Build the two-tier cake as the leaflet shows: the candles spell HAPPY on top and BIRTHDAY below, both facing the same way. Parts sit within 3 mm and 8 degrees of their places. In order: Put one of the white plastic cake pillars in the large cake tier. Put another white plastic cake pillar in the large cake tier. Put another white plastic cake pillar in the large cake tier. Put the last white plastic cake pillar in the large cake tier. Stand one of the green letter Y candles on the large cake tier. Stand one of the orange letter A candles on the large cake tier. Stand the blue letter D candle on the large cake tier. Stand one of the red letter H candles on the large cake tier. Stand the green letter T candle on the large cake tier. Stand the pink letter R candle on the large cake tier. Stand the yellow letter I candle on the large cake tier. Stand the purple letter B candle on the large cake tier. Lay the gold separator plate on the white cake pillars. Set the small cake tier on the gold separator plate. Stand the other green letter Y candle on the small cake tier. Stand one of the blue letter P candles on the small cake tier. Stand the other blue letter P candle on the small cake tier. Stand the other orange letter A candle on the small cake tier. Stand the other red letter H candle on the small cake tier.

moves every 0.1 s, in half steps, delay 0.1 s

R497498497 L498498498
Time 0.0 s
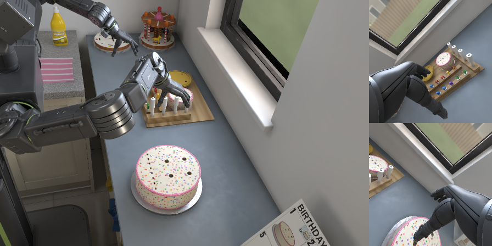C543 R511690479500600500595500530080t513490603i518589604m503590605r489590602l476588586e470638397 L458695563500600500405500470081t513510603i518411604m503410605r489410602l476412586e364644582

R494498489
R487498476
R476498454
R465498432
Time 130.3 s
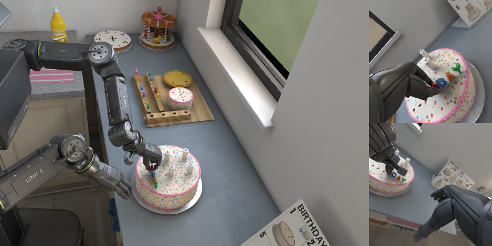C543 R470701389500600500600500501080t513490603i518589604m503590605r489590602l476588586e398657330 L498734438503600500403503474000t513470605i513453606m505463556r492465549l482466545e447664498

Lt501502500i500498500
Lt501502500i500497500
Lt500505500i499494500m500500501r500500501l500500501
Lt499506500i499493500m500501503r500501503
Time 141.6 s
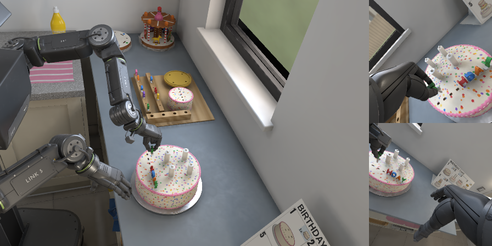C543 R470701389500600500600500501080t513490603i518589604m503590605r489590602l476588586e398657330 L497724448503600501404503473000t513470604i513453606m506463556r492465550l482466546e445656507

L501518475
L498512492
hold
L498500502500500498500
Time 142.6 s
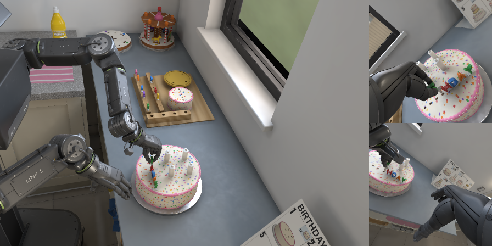C543 R470701389500600500600500501080t513490603i518589604m503590605r489590602l476588586e398657330 L497727443504600501404504473000t513470604i513453606m506463556r492465550l482466546e446658503

hold
hold
hold
L495504505498500500500
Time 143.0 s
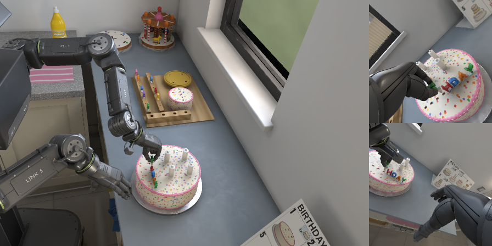C543 R470701389500600500600500501080t513490603i518589604m503590605r489590602l476588586e398657330 L497727443504600501404504473000t513470604i513453606m506463556r492465550l482466546e446658504

L493510506496500501500
L493516506
L495518503
hold
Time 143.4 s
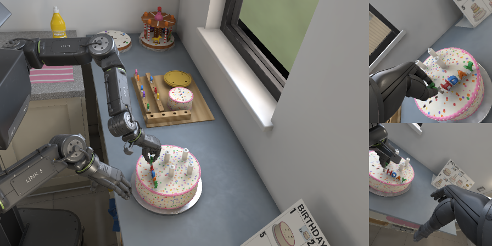C543 R470701389500600500600500501080t513490603i518589604m503590605r489590602l476588586e398657330 L497729444503600500404503473000t513470604i513453606m506463556r492465550l482466546e446659505

hold
hold
Lt502494498l500500499
hold
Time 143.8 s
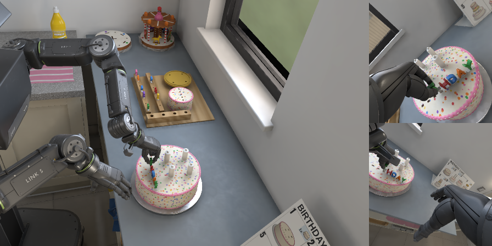C543 R470701389500600500600500501080t513490603i518589604m503590605r489590602l476588586e398657330 L497730444503600499404503473000t513470604i513453606m506463556r492465550l482466546e446660505

hold
L498506502
L498512502
L498518502
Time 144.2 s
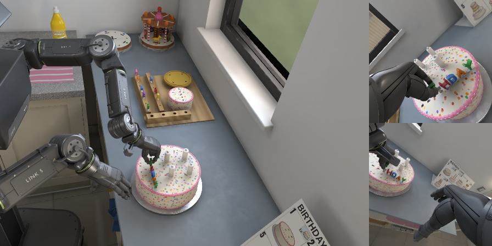C543 R470701389500600500600500501080t513490603i518589604m503590605r489590602l476588586e398657330 L497731444503600499404503473000t514470604i514454606m506463556r492465550l482466545e446660505

L498518500t501495499i501505498
L498516500t500498500i500502500
L498512502t500501500i500499500
Lt500501500i500499500
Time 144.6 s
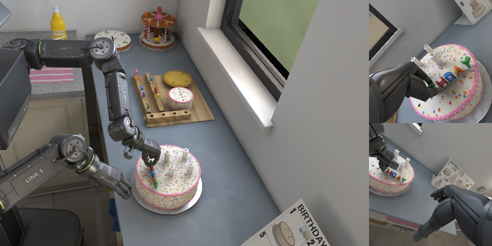C543 R470701389500600500600500501080t513490603i518589604m503590605r489590602l476588586e398657330 L497734444503600499404503473000t514471605i513453606m506463556r492465550l482466545e447662504

Lt500502499i500498499
Lt500503500i500497500
Lt500506500i499493500m500500501r500500501l500500501
Li499493500m500501503r500501502
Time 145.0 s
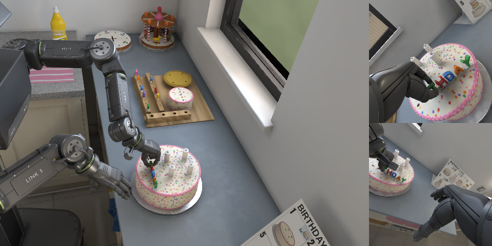C543 R470701389500600500600500501080t513490603i518589604m503590605r489590602l476588586e398657330 L497734444503600499404503473005t514474604i513450606m506463556r492465550l482466545e447663504

Lt499503500r500501504
Lm500501503l500500501
Lr500499503l500500501
Lm500500502r500500502l500500501
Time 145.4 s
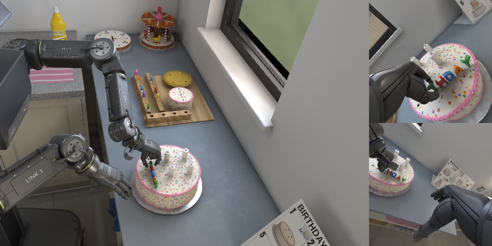C543 R470701389500600500600500501080t513490603i518589604m503590605r489590602l476588586e398657330 L497734444503600499404503473010t513477604i513445605m506464560r492466554l482466547e447663504

Ll500500501
L497488503m499500502l500500501e498488498
L495472507m499499501l500501503
L490462531m500499501
L484464569m500499501
